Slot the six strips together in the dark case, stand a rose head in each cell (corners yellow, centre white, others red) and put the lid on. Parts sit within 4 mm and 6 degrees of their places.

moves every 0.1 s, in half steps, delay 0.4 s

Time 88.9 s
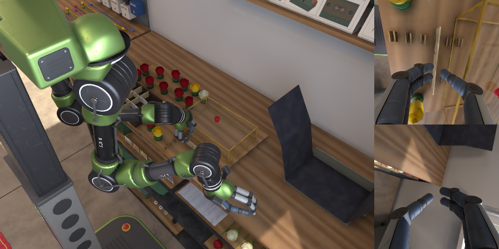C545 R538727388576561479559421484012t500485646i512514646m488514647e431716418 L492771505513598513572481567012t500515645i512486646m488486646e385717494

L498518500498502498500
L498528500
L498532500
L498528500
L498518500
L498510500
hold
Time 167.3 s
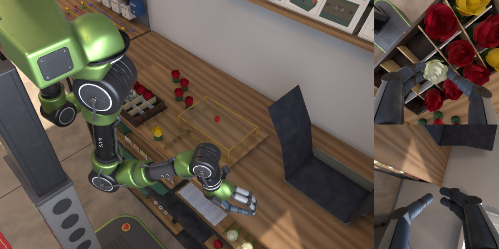C545 R538727389576562479560421484012t500485646i512514646m488514647e431716418 L423770579500600500504500600040t500528645i512471647m488472647e371717492

Lt500503500i500496500m500496500
Lt500504500i500495500m500495500
Lt500511500i500490500m500490500
Lm500491500
hold
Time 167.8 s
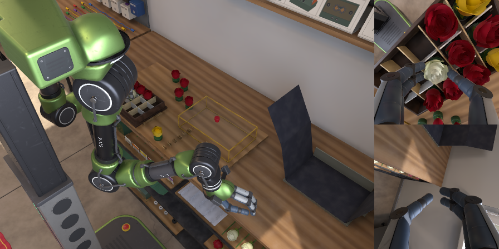C545 R538727389576562479560421484012t500485646i512514646m488514647e431716418 L423770579500600500504500600043t500530645i512469647m488470647e371717492

hold
L498498500
L498494500
L500488500
L504472499
L512456500
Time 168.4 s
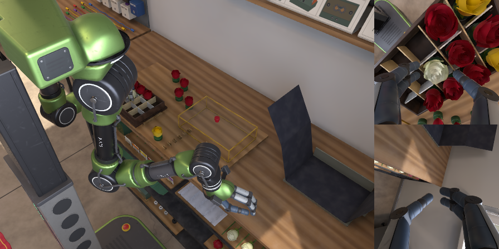C545 R538727389576562479560421484012t500485646i512514646m488514647e431716418 L423770579500600500504500600065t500541645i512459647m488460647e371717492

L536448501
L562448505
L596464508
L622482512500502500500
L640500513
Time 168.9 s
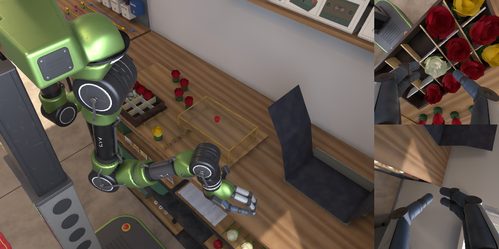C545 R538727389576562479560421484012t500485646i512514646m488514647e431716418 L425765579500600500504500600065t500541645i512459647m488459647e372717493

L648508512500502500500
L648512512500502500500
L644512511
L630512509
L612510509500502498500
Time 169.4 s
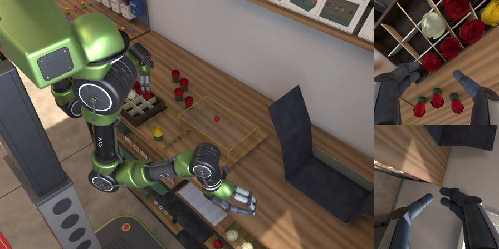C545 R538727389576562479560421484012t500485646i512514646m488514647e431716418 L447760582500600500505500600065t500541645i512459647m488459647e382717504

L582506506
L558504505
L530502500
hold
L502498500
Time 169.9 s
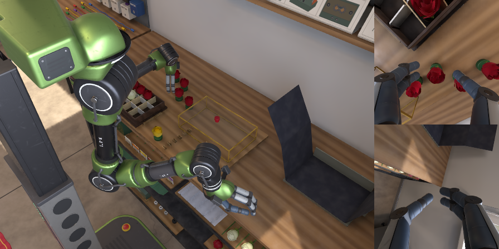C545 R538727389576562480560421484012t500485646i512514646m488514647e431716418 L475763584499600500506500600065t500541645i512459647m488459647e402710516

hold
hold
hold
L500518498t500491500i500508500m500508500
L502534498t500488500i500512500m500512500
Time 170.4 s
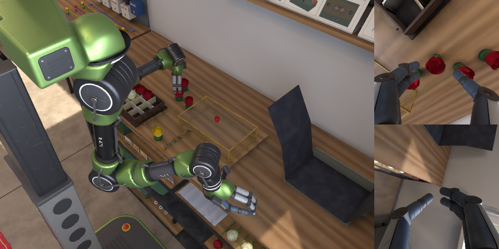C545 R538727388576562480560421484012t500485646i512514646m488514647e431716418 L481763584500600500507500600065t500541645i512459647m488459647e408708518

L502546498t500488500i500512500m500512500
L502544498t500499500i500501500m500501500
L500532498t500495499i500504499m500504499
L498520498t500492499i500507499m500506499
Lt500490498m500508498
Li500507499m500506499
